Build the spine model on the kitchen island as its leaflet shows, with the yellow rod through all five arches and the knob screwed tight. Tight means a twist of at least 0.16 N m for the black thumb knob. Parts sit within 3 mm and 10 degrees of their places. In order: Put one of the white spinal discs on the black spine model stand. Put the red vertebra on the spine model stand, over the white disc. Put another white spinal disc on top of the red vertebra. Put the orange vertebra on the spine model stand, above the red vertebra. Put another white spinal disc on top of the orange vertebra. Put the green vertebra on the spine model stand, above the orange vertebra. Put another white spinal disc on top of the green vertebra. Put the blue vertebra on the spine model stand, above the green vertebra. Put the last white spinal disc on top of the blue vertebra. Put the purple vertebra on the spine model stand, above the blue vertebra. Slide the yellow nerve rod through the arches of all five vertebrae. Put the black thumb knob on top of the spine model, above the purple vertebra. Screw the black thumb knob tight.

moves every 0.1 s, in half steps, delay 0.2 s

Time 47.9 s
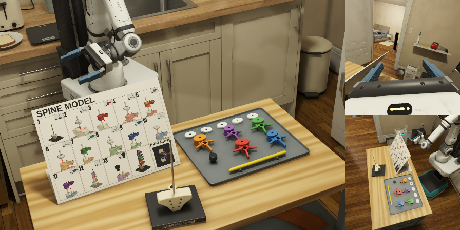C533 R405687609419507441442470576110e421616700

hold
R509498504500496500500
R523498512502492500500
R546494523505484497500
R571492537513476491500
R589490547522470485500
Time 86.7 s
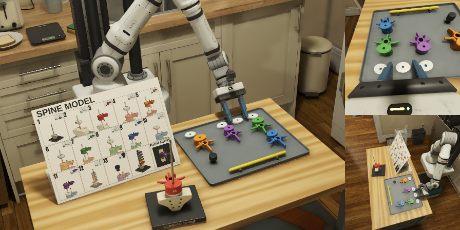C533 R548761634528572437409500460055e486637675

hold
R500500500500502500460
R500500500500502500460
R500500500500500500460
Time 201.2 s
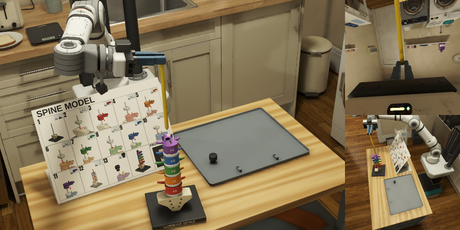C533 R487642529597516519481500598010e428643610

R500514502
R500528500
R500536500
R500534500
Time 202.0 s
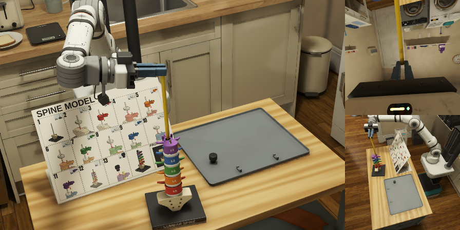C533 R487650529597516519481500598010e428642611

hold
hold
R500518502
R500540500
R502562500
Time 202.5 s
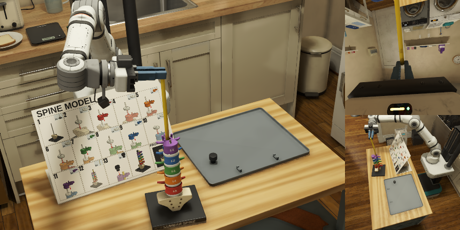C533 R486652529597516519481500598010e428642611

R502576500500500500500
R500582500
R500584500
R500582500
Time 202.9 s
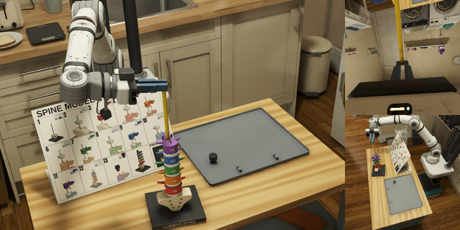C533 R487663529597515519481500598010e428643610

R500582502
R500578502
R500572500
R500558500
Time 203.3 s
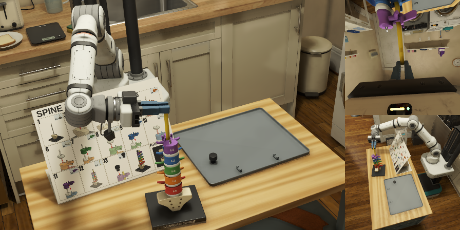C533 R487680529597515519481500598010e428646607

R500544500
R498532500
R498528500
R498524500
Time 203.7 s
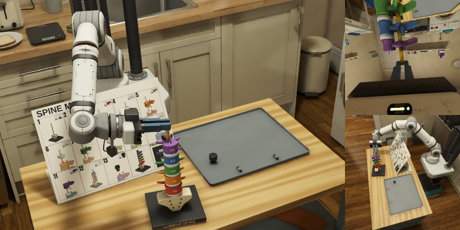C533 R487692529597515519481500598010e428649604

R500516500
R500508500
hold
hold
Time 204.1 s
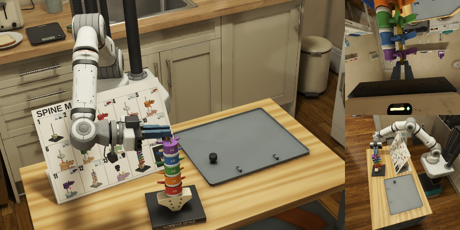C533 R487697529597515519481500598010e428650603

hold
R500498502500500500515
R500498502500500500507
hold
R500500500
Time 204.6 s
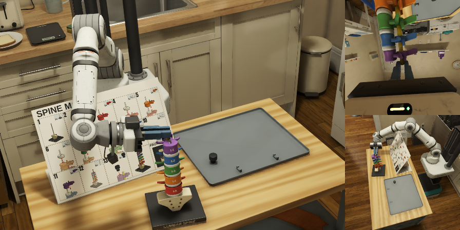C533 R487698529597516519481500598010e428651603

hold
hold
hold
hold
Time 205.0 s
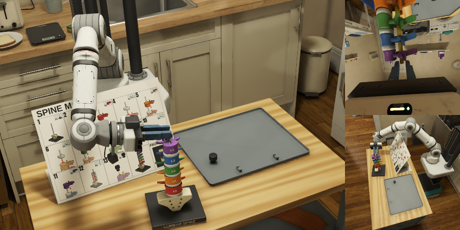C533 R487698529597516519481500598017e428651603

hold
R489484498
R479466496
R469440496495502503500
R470424502491502508529
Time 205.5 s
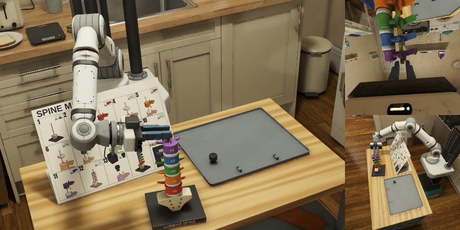C533 R486697529597516519481500598017e428650603

R491424526490502520500
R519446555493500536500
R547490578498498549500
R560532586501496555500
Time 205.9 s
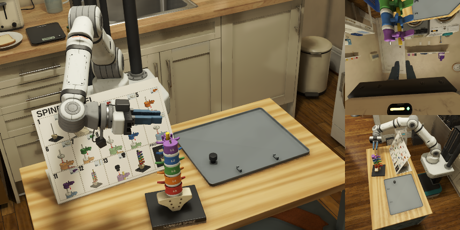C533 R481684530596523517482503598020e426644609

R566566582501494557500
R565578580500492559500
R563584579494490558500
R558588574489490555500
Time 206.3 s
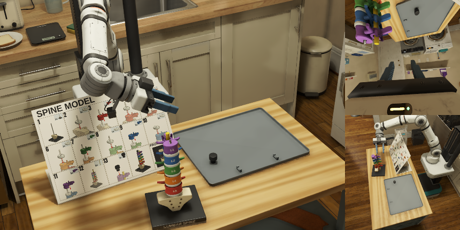C533 R492687546581555519480497598046e433632624

R555594570485488554500
R552596565482484553500
R551600561479482549500
R548602555476480544500
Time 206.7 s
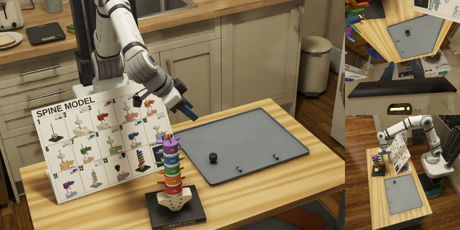C533 R505705560553583519475494597046e443629633

R543606550474478540500
R537608543473476538500
R530604535478478531500
R524596526483482526500
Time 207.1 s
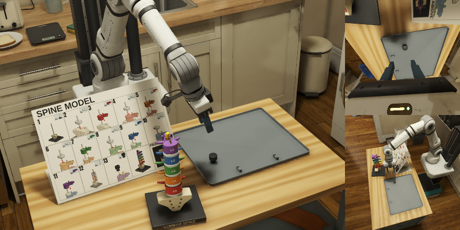C533 R515726571522597510463499593046e455630636

R511576516491488516500
R506554509496492511500
R500532502
R500518502500500502500
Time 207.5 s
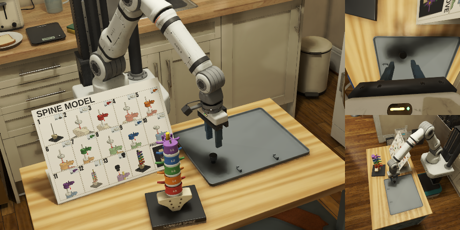C533 R520745577503600499451502587046e466636635

R500508502502500502500
hold
R500500500
hold
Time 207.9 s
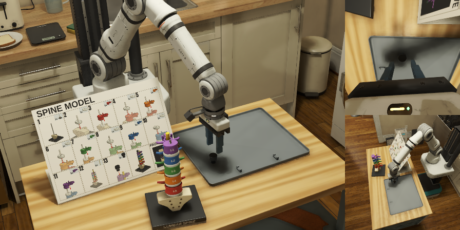C533 R520750578500600500450500587046e468638634

hold
R497510496500500500492
R495522495
R493532495
R495532497
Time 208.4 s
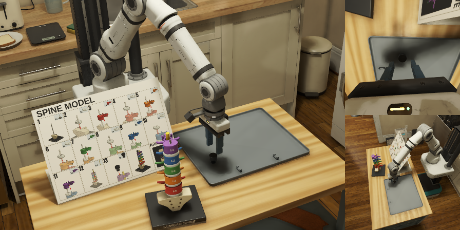C533 R520751577500600500450500586042e469638633

R496530499
R498526498
R498520500
R500512500
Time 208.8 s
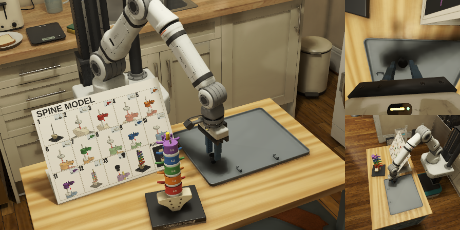C533 R519758577500600500450500586038e470641631

hold
hold
R500500500500500500462
hold
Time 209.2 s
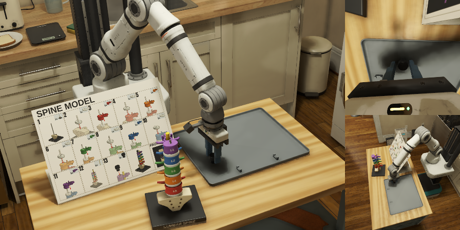C533 R519760577500600500450500586038e471642630

hold
hold
hold
hold
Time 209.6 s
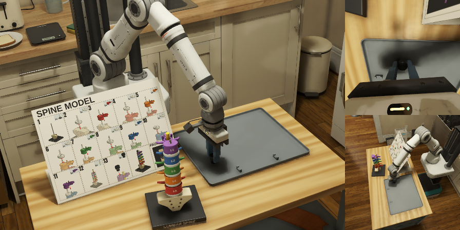C533 R519760576500600500450500586026e471642630

R500482500
R500462500
R500438498498498498500
R497422495497494496500
R491406484497484496500
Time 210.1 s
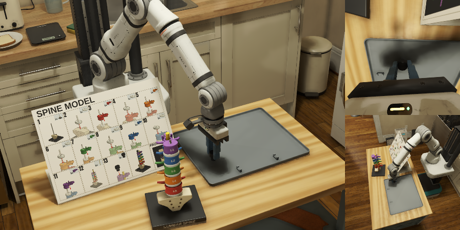C533 R519755576500600500450500586026e470641631

R482396471497470496500
R475392458498456498500
R469392449498448500500
R463394440498444502500
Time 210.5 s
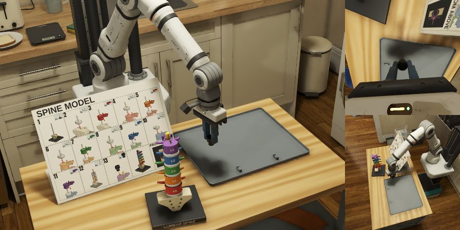C533 R517736572503600498437503578026e463634636

R460398435498444502500
R457400431500444502500
R457404429500446502500
R454410426500446500500
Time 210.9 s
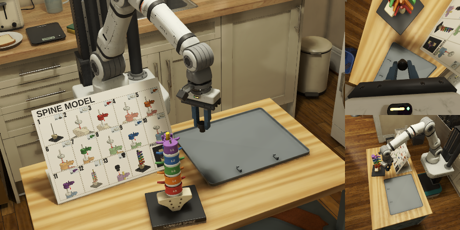C533 R509715560502600498413503549026e457631636

R451414420498446500500
R448422415498446500500
R445432411498448500500
R447456413498456500500
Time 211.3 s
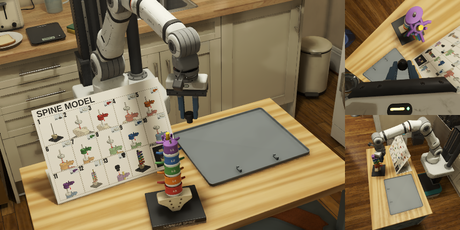C533 R499696545502600498401502513026e454634629

R451478420500466502500
R463504440500480502500
R476518462502490502500
R488520482
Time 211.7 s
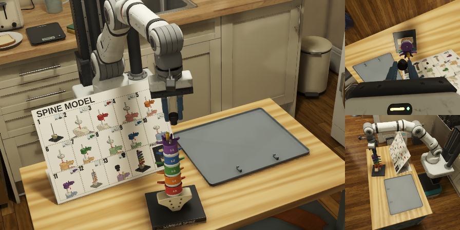C533 R488688529501600499401501485026e453643616

R494514491
hold
hold
R500500500
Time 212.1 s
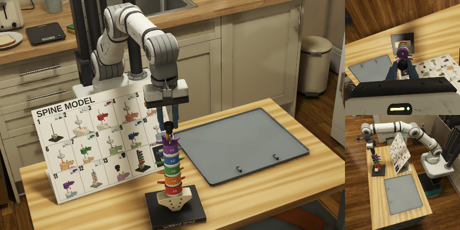C533 R486692525500600500402500482026e452647611

hold
R500500500
hold
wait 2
R502502489
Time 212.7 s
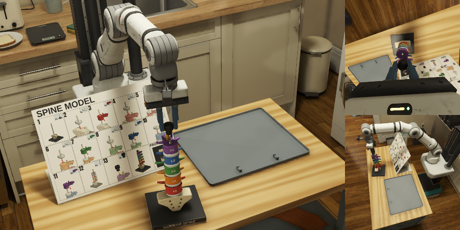C533 R486692525501600500402500482026e452647611

R502504479
R501510477
R501512484
R501510494
R502512498
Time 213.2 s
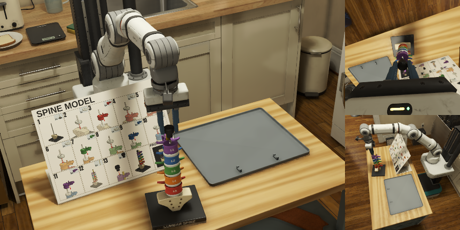C533 R486693522500600500402500482026e453651608

R500512500
R500510500
R498506500
hold
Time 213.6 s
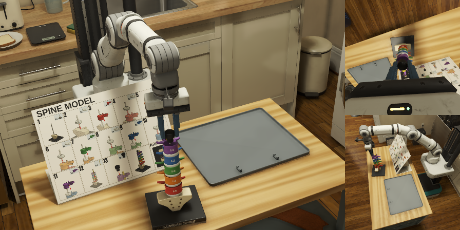C533 R486695521500600500402500482026e454652607

R500500500
hold
hold
R498500500500548500500
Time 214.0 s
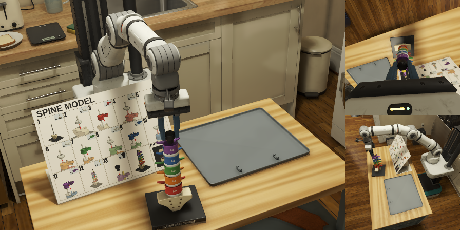C533 R486696521500600500402500482026e454652607

R498500500502594500500
R498500500502618500500
R498500500502620502500
R498500500500620502500
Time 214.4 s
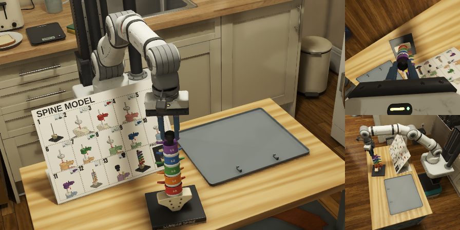C533 R486696521500600500401500513026e454652607

R498500500500620502500
R498500500502620502500
R498500500502620502500
R498500500502620502500
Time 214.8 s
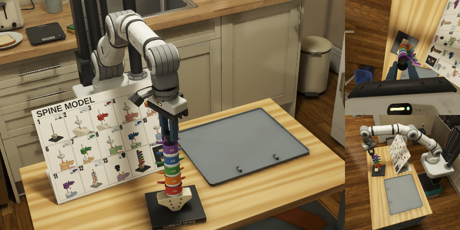C533 R486696521501600499443501582026e453651607

R498500500502620502500
R498500500502620502500
R498498500502620502500
R498498500502620502500
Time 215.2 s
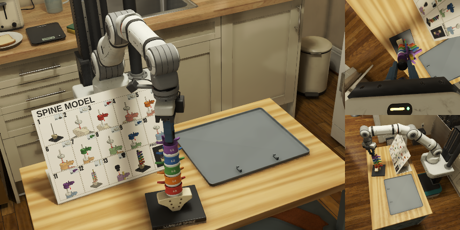C533 R486696521501600499523501597026e453651608

R498498500502620502500
R498498500502620502500
R498498500502620502500
R498498500502620502500
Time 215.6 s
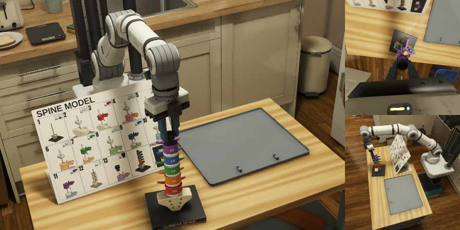C533 R486696521500600499587500548026e453651607

R498498500502620502500
R498498500502620502500
R498498500503620504500
R498498500503620504500
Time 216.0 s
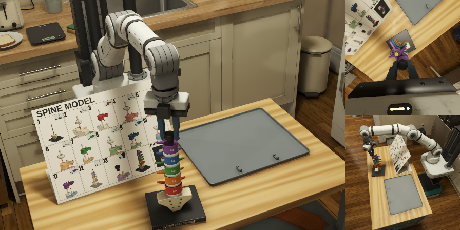C533 R486696521501600500595499468026e453652607

R498498500503622504500
R498498500503622504500
R498498502505620503500
R498498502504620501500
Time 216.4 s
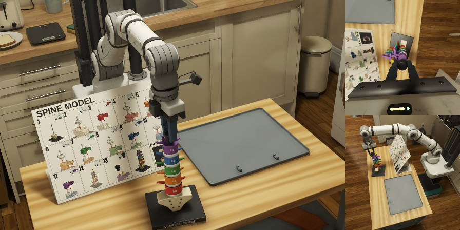C533 R486696521501600499539499408026e453651608

R498498502504620501500
R498498502504620501500
R498498500504612499500
R498498500504574499500
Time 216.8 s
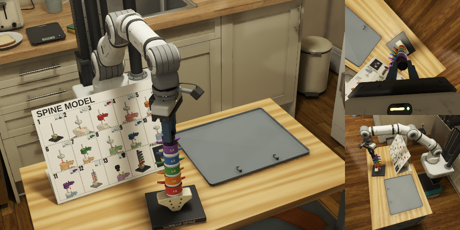C533 R486696521500600499457499410026e454651608

hold
R500498500502506498500
hold
hold
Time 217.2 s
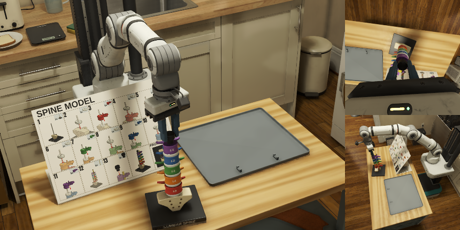C533 R486696521499600500417499444026e454652607

hold
R498498500502498498514
R498498500502498498506
hold
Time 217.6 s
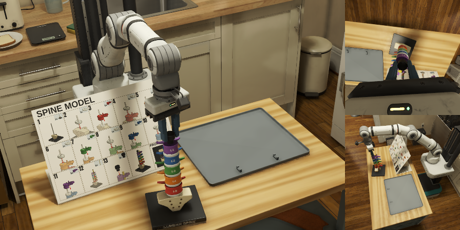C533 R486697521499600499417499445026e454652607

hold
R502500502500492500500
R500500500500454500500
R500500500500410498500
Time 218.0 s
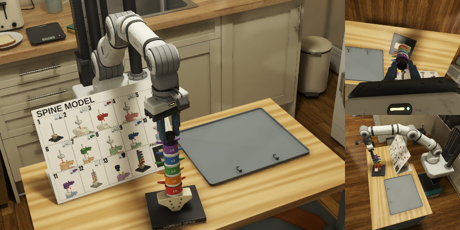C533 R486696521500600500417500444032e454652607

R500500500500386498500
R500498500500380498500
R500498502500380498500
R500500500500380498500
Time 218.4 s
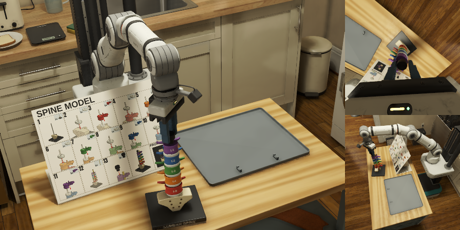C533 R486696521500600500464500407032e454652607

R498500500498380498500
R498498500498380498500
R500498502500380498500
R500500500500380500500
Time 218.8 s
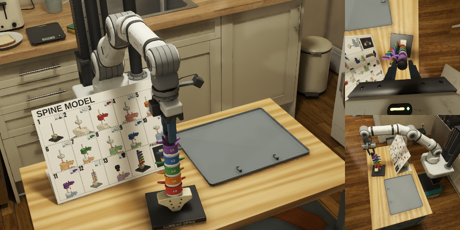C533 R486697521500600500546500411032e454652607

R500502500500380500500
R500500500500380498500
R500498502500380498500
R500498500500380498500
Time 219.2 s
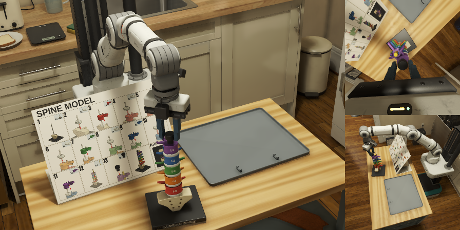C533 R486697521500600500597500474032e454652607

R500498502500380498500
R500500500500380498500
R498500500498380498500
R498500500498380498500
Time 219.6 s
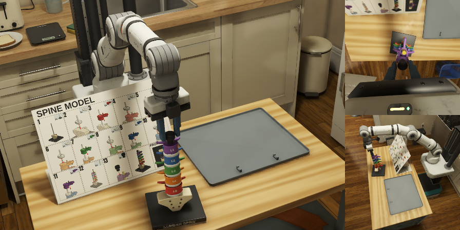C533 R486696521500600501584499555032e454653607

R500498500498380498500
R500500500500380500500
R500500500500380500500
R500500502500380498500
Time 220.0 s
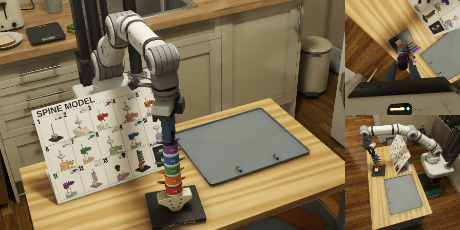C533 R486696521501600500516500599032e454652607

R500498500500380498500
R500498500498380498500
R500500500498380498500
R500500502500380498500
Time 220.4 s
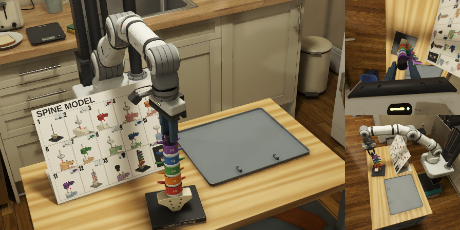C533 R486696521500600500437500578032e454653607

R498500500500380498500
R500500500500386498500
R500498500500426498500
R500498502500470500500
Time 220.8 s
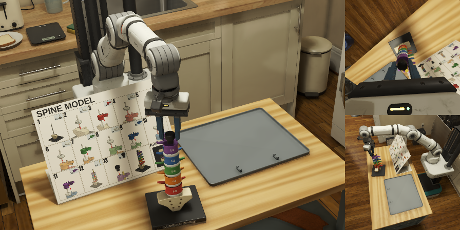C533 R486697521500600500400500505032e454652607

hold
R500500500500500500468
hold
hold
